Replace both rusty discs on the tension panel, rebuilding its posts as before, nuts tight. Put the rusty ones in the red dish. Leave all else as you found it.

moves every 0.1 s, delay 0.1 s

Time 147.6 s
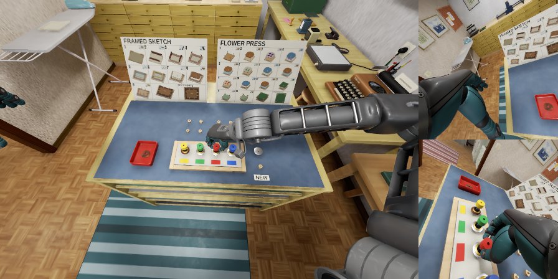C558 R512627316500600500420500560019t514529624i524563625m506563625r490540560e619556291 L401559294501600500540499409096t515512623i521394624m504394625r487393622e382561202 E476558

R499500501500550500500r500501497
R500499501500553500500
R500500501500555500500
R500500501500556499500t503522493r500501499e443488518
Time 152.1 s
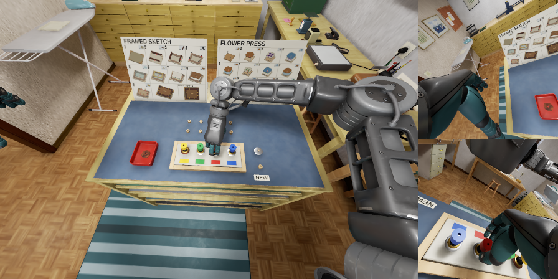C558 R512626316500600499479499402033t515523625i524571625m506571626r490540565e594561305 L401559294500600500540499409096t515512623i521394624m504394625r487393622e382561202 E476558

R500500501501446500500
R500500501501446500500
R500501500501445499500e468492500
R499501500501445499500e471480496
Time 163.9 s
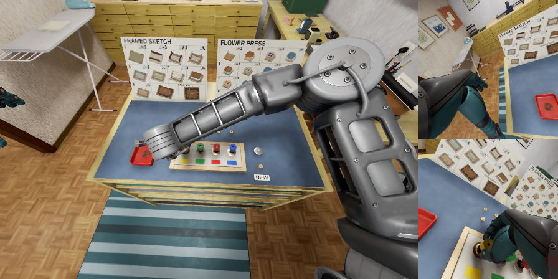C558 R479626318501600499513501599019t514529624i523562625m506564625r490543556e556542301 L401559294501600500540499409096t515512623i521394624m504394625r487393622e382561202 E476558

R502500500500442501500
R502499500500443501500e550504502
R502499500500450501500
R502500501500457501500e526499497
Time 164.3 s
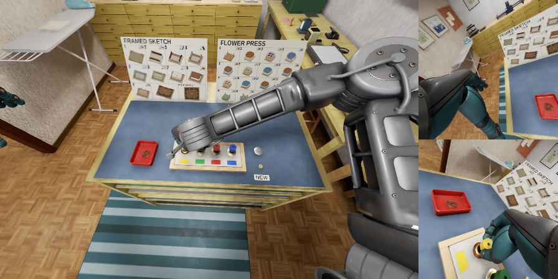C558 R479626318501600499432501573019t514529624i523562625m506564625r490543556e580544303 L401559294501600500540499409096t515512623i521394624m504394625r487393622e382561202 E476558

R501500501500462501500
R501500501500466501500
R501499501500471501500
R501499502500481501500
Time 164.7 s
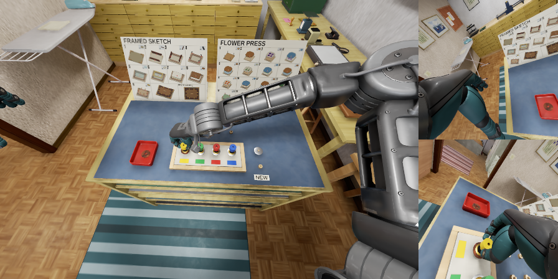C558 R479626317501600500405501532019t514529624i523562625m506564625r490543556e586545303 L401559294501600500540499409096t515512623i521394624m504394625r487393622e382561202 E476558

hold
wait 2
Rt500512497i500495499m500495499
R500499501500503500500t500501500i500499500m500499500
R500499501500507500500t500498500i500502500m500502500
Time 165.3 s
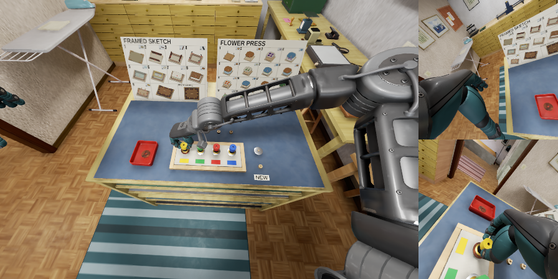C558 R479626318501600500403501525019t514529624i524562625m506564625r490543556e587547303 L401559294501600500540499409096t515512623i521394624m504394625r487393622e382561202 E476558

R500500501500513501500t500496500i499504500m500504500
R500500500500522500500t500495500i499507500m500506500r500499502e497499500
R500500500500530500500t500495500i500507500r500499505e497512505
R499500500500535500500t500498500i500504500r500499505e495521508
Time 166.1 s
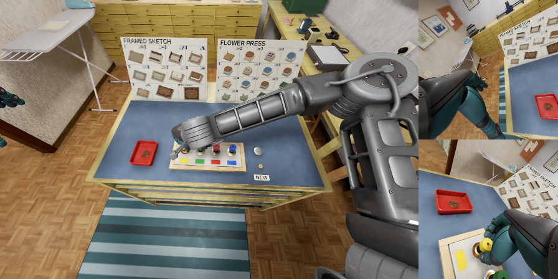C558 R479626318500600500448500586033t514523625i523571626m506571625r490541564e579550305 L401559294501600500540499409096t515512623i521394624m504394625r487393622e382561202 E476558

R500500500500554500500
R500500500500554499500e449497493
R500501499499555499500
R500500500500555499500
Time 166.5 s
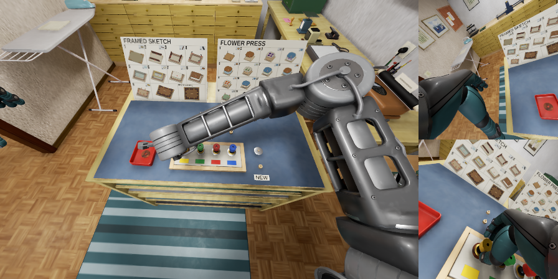C558 R479626318500600500522500598033t514523625i523571626m506571625r490540566e559549304 L401559294500600500540499409096t515512623i521394624m504394625r487393622e382561202 E476558

R500501500500554499500
R500500500500554500500e468513492
R500500500500554500500e471507490
R500500500500553500500
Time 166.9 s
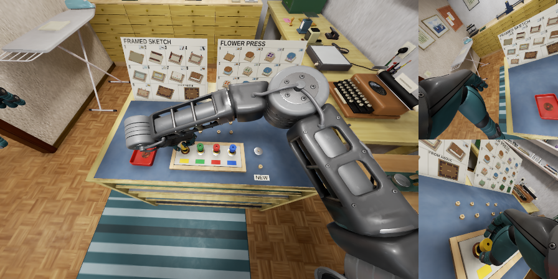C558 R479626318500600500589500545033t514523625i523571626m506571625r490540566e541555300 L401560294500600500540499409096t515512623i521394624m504394625r487393622e382561202 E476558

R500500500500553500500e481510494
R501501500499554500500e487509496
R501499501500554500500
R500500501500553500500
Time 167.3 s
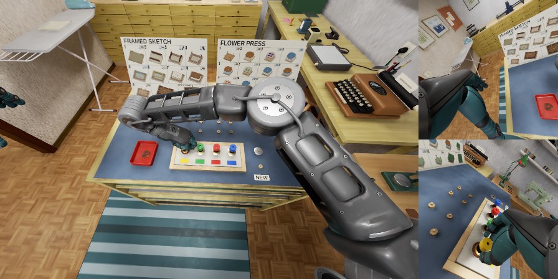C558 R479626318500600500595500470033t514523625i523571626m506571625r490540566e536559299 L401559294500600500540499409096t515512623i521394624m504394625r487393622e382561202 E476558

R501501500500553500500
R501501500500554500500e520506511
R501500500500554500500
R500499500500554500500
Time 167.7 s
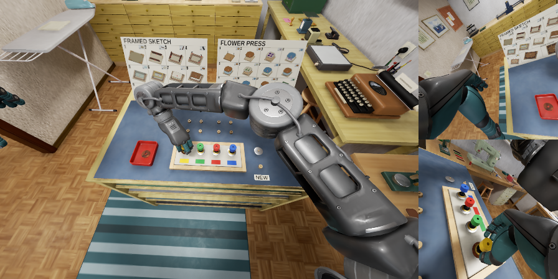C558 R479626318500600500556500417033t514523625i523571626m506571625r490540566e540562301 L401559294501600500540499409096t515512623i521394624m504394625r487393622e382561202 E476558

R500500500499554500500
R501500500499554500500
R501499500500554500500
R501499500501554501500
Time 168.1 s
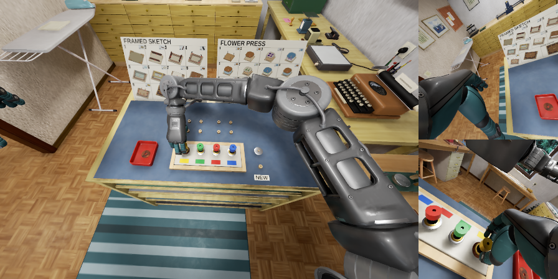C558 R479626318501600500483500401033t514523625i523571626m506571625r490540566e557561306 L401559294501600500540499409096t515512623i521394624m504394625r487393622e382561202 E476558

R500500499500554501500
R500500499500553501500
R500500499500552500500
R500500499501551501500
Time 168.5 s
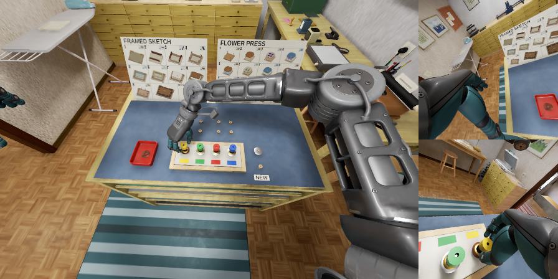C558 R479626318501600500419501441033t514523625i523571626m506571625r490540566e577554306 L401559294501600500540499409096t515512623i521394624m504394625r487393622e382561202 E476558

R500500499500541501500
R500499499500528501500
R500499500500515500500
R500499500500506500500
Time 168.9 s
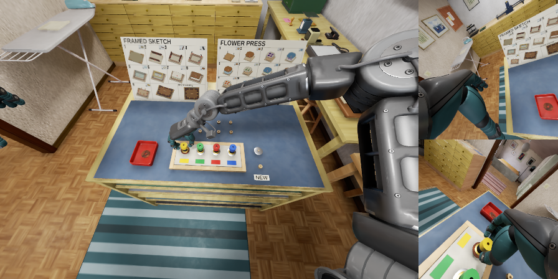C558 R479626318500600500400500499033t514523625i523571626m506571625r490540566e579536299 L401559294501600500540499409096t515512623i521394624m504394625r487393622e382561202 E476558

hold
hold
Rt501505500i501496500m500497500
Rt501506500i501495500m500495500
Rt500506500i500495500
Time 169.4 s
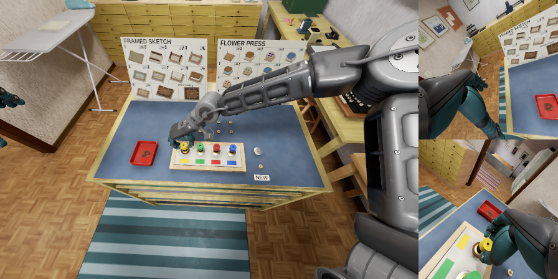C558 R479626318500600500400500501029t515525625i524569626m506569625r490540566e579536299 L401559294501600500540499409096t515512623i521394624m504394625r487393622e382561202 E476558

Rt500505500i500494500m500495500
Rt500500499i500494500m500495500
Ri500499500m500495500
Rt500505499i499497499m500499499
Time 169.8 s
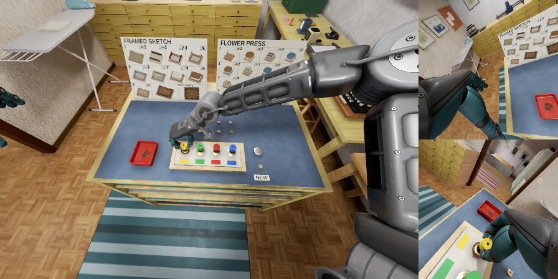C558 R479626318500600500400500501022t515527625i524564626m506564626r490540566e579536299 L401559294501600500540499409096t515512623i521394624m504394625r487393622e382561202 E476558

Rt501515497i499494498m500497498r500500498
Rt502519495i499491497m500495497r500500497
Rr500500497
Rm500494497r500500497
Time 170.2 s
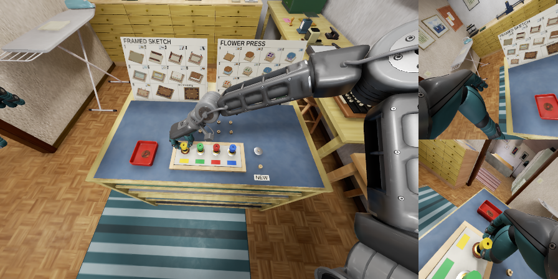C558 R479626318500600500400500501020t515529624i524564626m506564625r490540563e579536299 L401559294501600500540499409096t515512623i521394624m504394625r487393622e382561202 E476558

R499500499500491500500i498491497r500500497
R499500499500480500500t502517495r500500497
R499500500500466500500t502519495i498490497m500493498r500500497
R500500500500454500500t502520494i498489497r500501497
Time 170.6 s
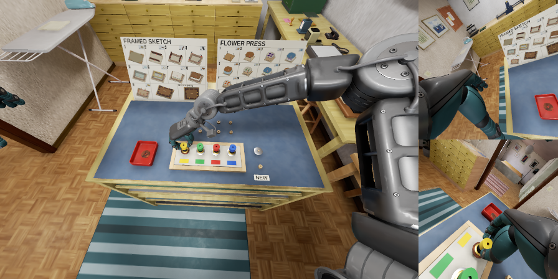C558 R479626318501600500403501475019t515529624i524564625m506563624r490540559e582546304 L401559294501600500540499409096t515512623i521394624m504394625r487393622e382561202 E476558

R500500500499447500500t502521493m500492497
R500500500499444500500t502522492i498488496r500501498
R500500500500443501500t502522493m500491496r500501499e452519503
R500500500500443501500
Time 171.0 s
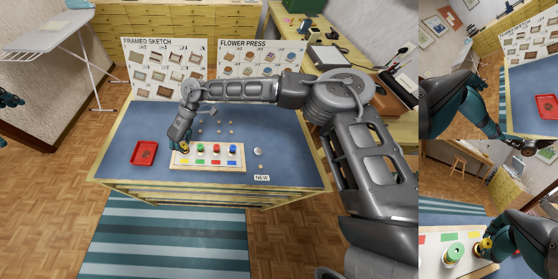C558 R479626318500600500440500420019t515530624i524564626m506563625r490541557e573559307 L401559294500600500540499409096t515512623i521394624m504394625r487393622e382561202 E476558

R500500500500443500500r500501499
R500500500501443499500
R500500500501443499500
R500500500501444499500
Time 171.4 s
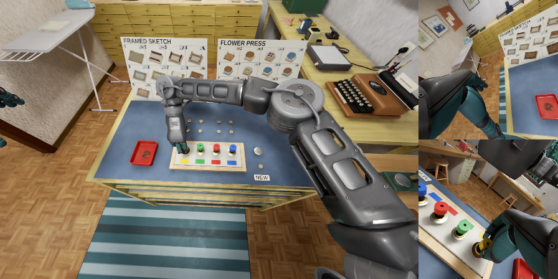C558 R479626318499600500517500401019t515530624i524564626m506563625r490543556e552563306 L401559294500600500540499409096t515512623i521394624m504394625r487393622e382561202 E476558

R500500500501444500500
R500500500501443500500e475488487
R500500500501443500500
R500500500502443500500
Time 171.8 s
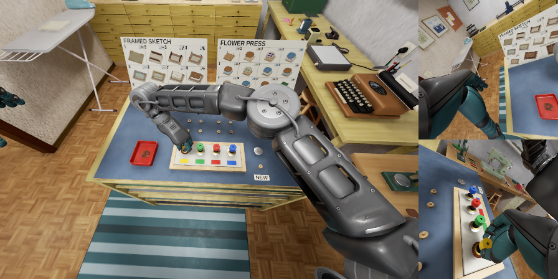C558 R479626318499600499588500452019t515530624i524564626m506563625r490543556e536561299 L401559294500600500540499409096t515512623i521394624m504394625r487393622e382561202 E476558

R500500501502443500500
R500500501501443500500
R500500501501444500500
R500500501501444500500
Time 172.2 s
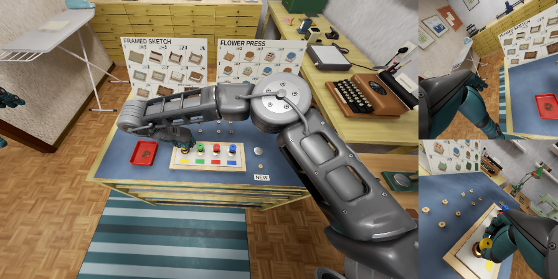C558 R479626318500600499598500520019t515530624i524564625m506564625r490543556e538555299 L401559294501600500540499409096t515512623i521394624m504394625r487393622e382561202 E476558

R500500501500444500500
R500500501500444500500
R500500501500444500500e537482505
R500500501500444500500
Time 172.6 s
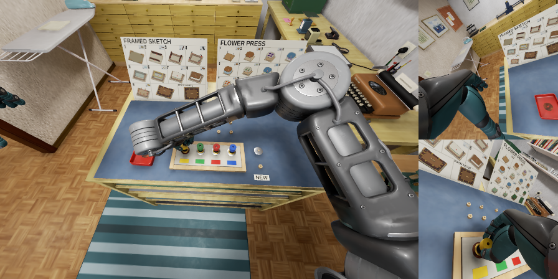C558 R479626318500600500553500585019t514530624i524564625m506563625r490543556e548547301 L401559294501600500540499409096t515512623i521394624m504394625r487393622e382561202 E476558

R500500501500444501500
R500500501500444501500
R500500500500444501500e550501504
R499500500500444500500
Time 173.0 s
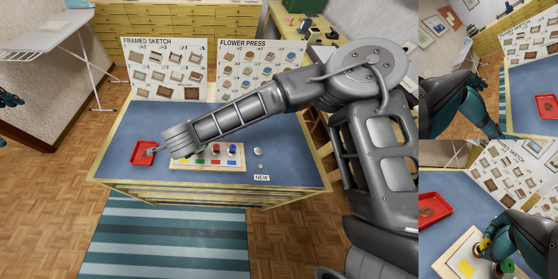C558 R479626318500600500476500597019t514530624i524564625m506563625r490543556e567543303 L401559294501600500540499409096t515512623i521394624m504394625r487393622e382561202 E476558

R500500500500449501500t504522493
R500500500500455501500e528503498
R500500500500460500500
R499500500500465500500
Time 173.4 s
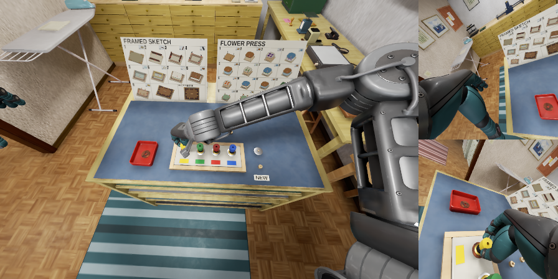C558 R479626318501600500419501559019t515530624i524564625m506563625r490543556e583545303 L401560294501600500540499409096t515512623i521394624m504394625r487393622e381561202 E476558

R499500500500470501500
R499500500500480501500
R499500500500491501500
hold
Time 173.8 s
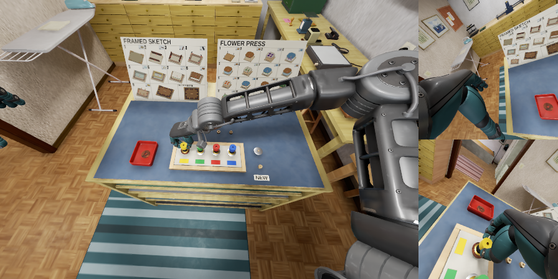C558 R479626318500600500403500526019t516529625i524564625m506563625r490543556e588549303 L401559294501600500540499409096t515512623i521394624m504394625r487393622e381561202 E476558

hold
Rt502519494i499490497m499493497
R499500499501502499500t501508498i500496499m500497499
R499500499501507499500t500499500i500501500m500501500e495491498
R499500499500513500500t500497500i499503500m501503500
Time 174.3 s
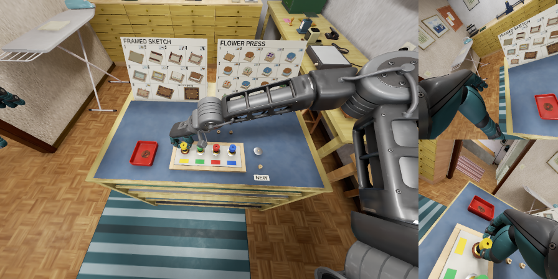C558 R479626318500600500404500530021t515528625i524564625m506564625r490543556e587547303 L401559294501600500540499409096t515512623i521394624m504394625r487393622e381561202 E476558

R500500499500522500500t501496500i499505500m500505500e496499500
R500500500500531499500t501495500i500506500m500507500r500499504e494507503
R500500500500537500500r500499505
R499500501500543500500t500498500m500502501r500499506
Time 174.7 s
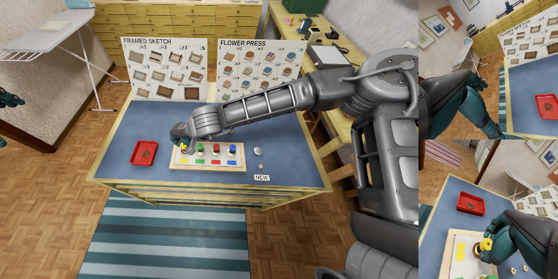C558 R479626318500600499419501559031t515523625i524570625m506570625r490542558e586548303 L401559294501600500540499409096t515512623i521394624m504394625r487393622e382561202 E476558

R499500501500550500500r500499506
R499500500500554500500r500499505
R500500500501554499500t500501500e450493497
R500500500500554499500
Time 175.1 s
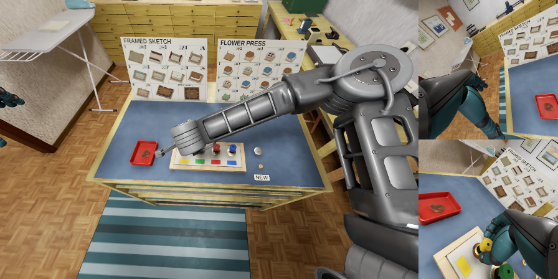C558 R479626318500600499486501599033t515522625i524571625m506570626r490540565e568546304 L401559294501600500540499409096t515512623i521394624m504394625r487393622e382561202 E476558

R499500500500555499500r500500501
R500501500500555499500
R500500500500554499500
R500500500500554499500
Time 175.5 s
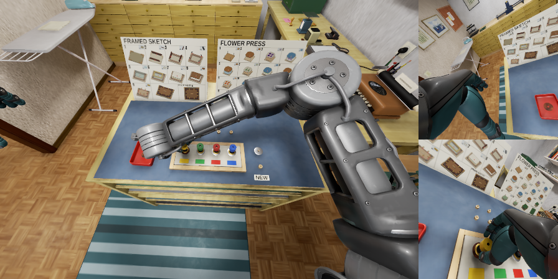C558 R479626318500600500559500580033t515523625i524571625m506570626r490540566e550549302 L401559294500600500540499409096t515512623i521394624m504394625r487393622e382561202 E476558

R500500500500554499500
R500500500500553500500e473514493
R500501500500553500500e477507491
R500500501500554500500
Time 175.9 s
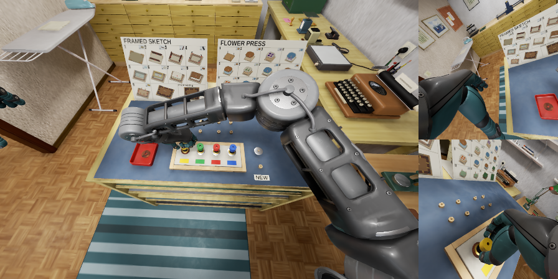C558 R479626318500600500597500526033t515523625i524571625m506570626r490540566e540554300 L401559294500600500540499409096t515512623i521394624m504394625r487393622e382561202 E476558

R500500501500554500500
R501500500500554500500
R501500500500553500500
R501500500500553500500
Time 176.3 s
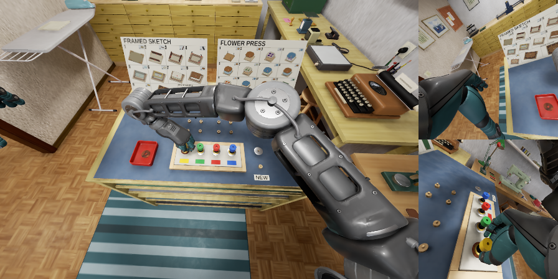C558 R479625318500600500587500451033t515523625i524571625m506570626r490540566e536560299 L401559294501600500540499409096t515512623i521394624m504394625r487393622e382561202 E476558

R501501501500554500500e519505511
R500500500500554500500
R500500500500554500500
R501500500499554500500
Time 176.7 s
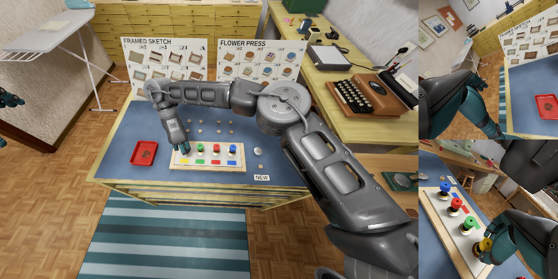C558 R479626318500600500519500402033t515523625i524571625m506570626r490540566e548563304 L401559294501600500540499409096t515512623i521394624m504394625r487393622e382561202 E476558

R501500500500554500500
R500500500500554500500
R500500500500554501500
R501500499500554501500
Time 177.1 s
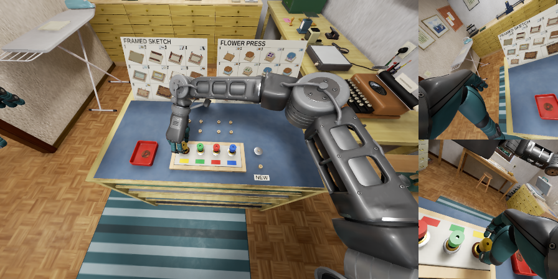C558 R479626318501600500445500416033t515523625i524571625m506570626r490540566e568560308 L401559294501600500540499409096t515512623i521394624m504394625r487393622e382561202 E476558

R501499499501553501500
R500500499501551501500
R500500499500549501500
R500499499499540501500
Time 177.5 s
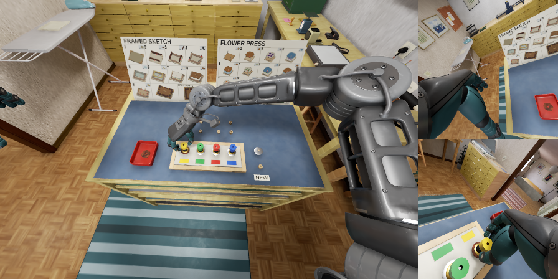C558 R479626318501600500403501475033t515523625i524571625m506570626r490540566e582548304 L401559294501600500540499409096t515512623i521394624m504394625r487393622e382561202 E476558

R500499499500528501500
R500500500500515500500e491473489
hold
hold
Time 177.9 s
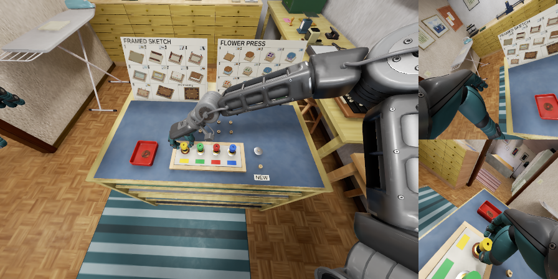C558 R479626318500600500400500502033t515523625i524571625m506570626r490540566e580537300 L401559294501600500540499409096t515512623i521394624m504394625r487393622e382561202 E476558

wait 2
Rt500505500i500496500m500495500
Rt500506500i500495500m500494500
Rt500506500i500495500m500494500
Rt500505500i500495500m500494500
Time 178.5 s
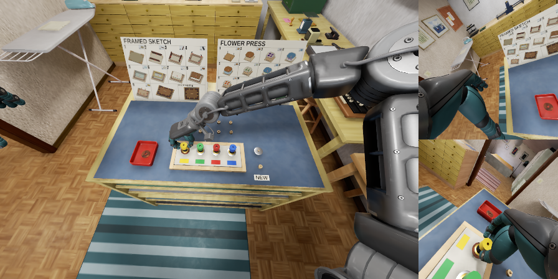C558 R479626318500600500400500501024t515527625i524567625m506566626r490540566e580537300 L401559294501600500540499409096t515512623i521394624m504394625r487393622e382561202 E476558

Rt500500499i500495500m500499499
Ri500494500
Rt500509498i499497499m500494498
Rt501516496i499495498m500491497r500500497
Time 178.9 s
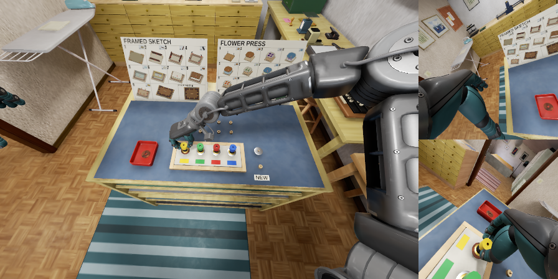C558 R479626318500600500400500501021t515527624i524563626m506565626r490540566e580537300 L401559294501600500540499409096t515512623i521394624m504394625r487393622e382561202 E476558

Rt501519495i499494497m500490497
R500500500500491500500r500500497
R499500499500480500500t501517496r500500497
R500500500500466500500r500500497
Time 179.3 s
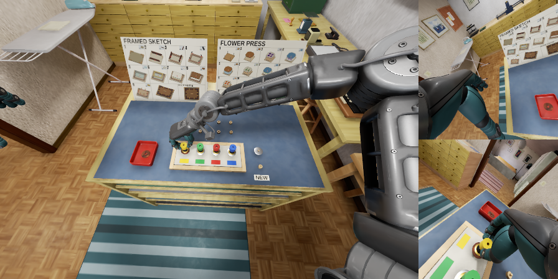C558 R479626318500600500401500488019t516529624i524563625m507564626r490541562e582543302 L401559294501600500540499409096t515512623i521394624m504394625r487393622e382561202 E476558

R500500500500456500500t501518495i498493498m499490496r500500497
R500500500500449500500t501520494i498492498m499489496r500500497
R500500500500445500500t501522492i498491497m499488495
R499500500500443500500i499490497m500487495r500501497
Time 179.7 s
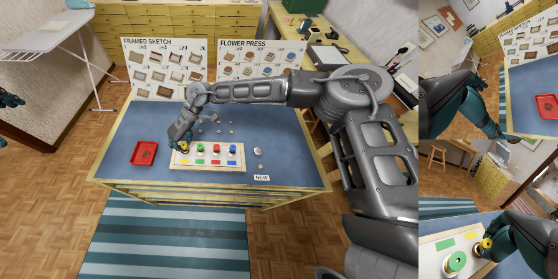C558 R479626318500600500431501428019t516530625i524563625m506564626r490541559e574559307 L401559294500600500540499409096t515512623i521394624m504394625r487393622e382561202 E476558

R499500500500443500500
R500500500500444500500
R500500500500444500500r499501499e446503489
R500500500501443500500
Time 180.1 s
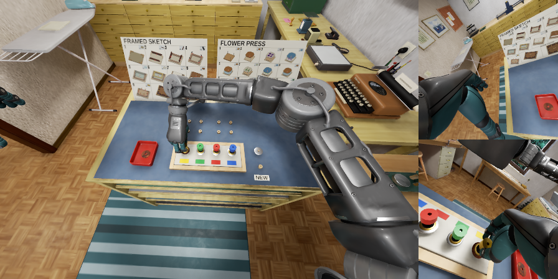C558 R479626318499600499504499400019t517530624i524563625m507564626r490542556e553564306 L401559294500600500540499409096t515512623i521394624m504394625r487393622e382561202 E476558

R500500500501443499500
R500500500502443499500
R500500500502443499500
R500500500502443500500
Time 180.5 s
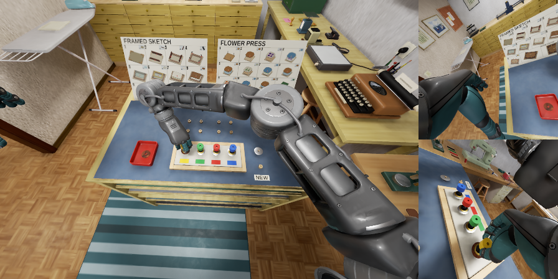C558 R479626318499600499575500434019t517530624i524563625m507564626r489542556e538563301 L401559294500600500540499409096t515512623i521394624m504394625r487393622e382561202 E476558

R499500501501443500500t499522492m499488495r500501500
R499500501502443500500
R499500501502443500500e507476498
R500500500501443500500
